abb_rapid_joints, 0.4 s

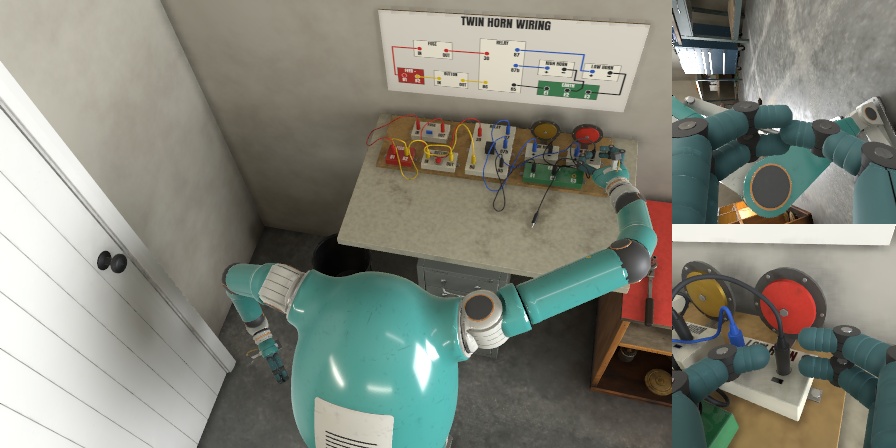R joints 116 88 -121 74 -115 -31 -47, 732 -438 919, 89 40 -20, 41 -91 0, 19, tips 0 -19 129, 12 18 131, -12 18 131. L joints 45 56 -110 54 -23 70 0, 24 370 455, -68 -63 -38, 24 29 -92, 0, tips 0 6 129, 12 -3 130, -12 -3 130. Torso joints 361. Base. Camera -509 -291 2340, 50 29 -82, 29 -94 -16
T_ROB_R: MoveAbsJ [116.3,87.7,-121.4,74.1,-115.4,-30.5,-46.9], vmax, fine, tool0;
T_ROB_R: g_MoveTo 19.4;
T_ROB_R: Set_thumb [0.0,-18.8,129.1];
T_ROB_R: Set_index [11.5,17.8,130.6];
T_ROB_R: Set_middle [-11.5,17.7,130.9];
T_ROB_L: MoveAbsJ [44.9,56.5,-109.8,53.5,-22.6,69.5,0.0], vmax, fine, tool0;
T_ROB_L: g_MoveTo 0.0;
T_ROB_L: Set_thumb [0.0,6.1,128.7];
T_ROB_L: Set_index [11.5,-2.7,129.9];
T_ROB_L: Set_middle [-11.5,-2.6,130.0];
Set_torso [361.0];
Set_base [0.0,0.0,0.0];

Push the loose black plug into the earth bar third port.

T_ROB_R: MoveAbsJ [123.4,95.7,-122.4,83.3,-119.7,-21.8,-44.4], vmax, fine, tool0;
T_ROB_R: g_MoveTo 19.2;
T_ROB_R: Set_thumb [0.0,-19.5,129.8];
T_ROB_R: Set_index [11.5,17.6,130.6];
T_ROB_R: Set_middle [-11.5,18.2,131.0];
T_ROB_L: Set_index [11.5,-2.3,130.2];
T_ROB_L: Set_middle [-11.5,-2.4,130.0];
Set_base [-0.1,0.0,0.0];
